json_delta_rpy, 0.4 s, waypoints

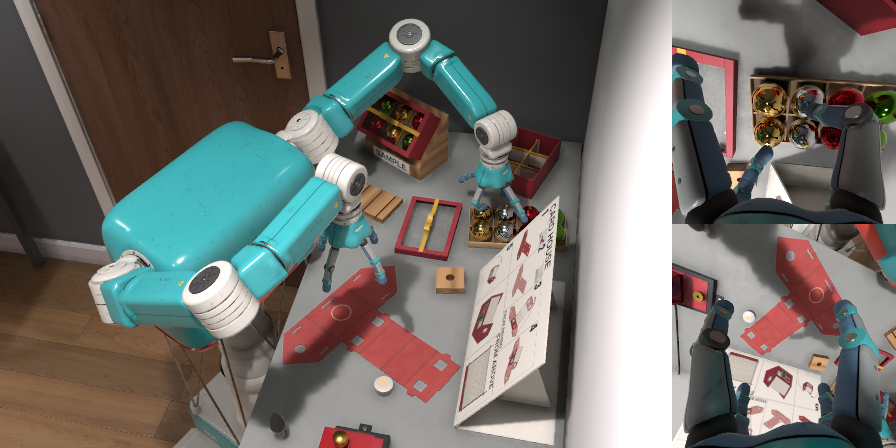R 352 38 267, 0 0 -100, 0 100 0, 126, tips 0 -73 123, 72 0 123, 0 72 123, -72 0 123. L 394 492 83, 1 1 -100, 20 98 1, 51, tips 0 38 119, 96 0 108, 0 -26 111, -96 0 108. Base. Camera 1026 -685 1341, -50 51 -70, 78 62 -9

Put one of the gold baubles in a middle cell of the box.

{"right": {"position": {"x": 0.0, "y": 0.4, "z": -0.1}}, "left": {"position": {"x": 5.5, "y": -42.6, "z": -1.3}, "rotation": {"roll": -0.1, "pitch": 0.1, "yaw": -2.7}, "grip": 0.21, "thumb": {"thumb_x": 0.0, "thumb_y": -14.5, "thumb_z": -8.3}, "index": {"index_x": -0.4, "index_y": 0.0, "index_z": 0.5}, "middle": {"middle_x": 0.0, "middle_y": 12.0, "middle_z": 0.0}, "ring": {"ring_x": -0.2, "ring_y": 0.0, "ring_z": -0.1}}}
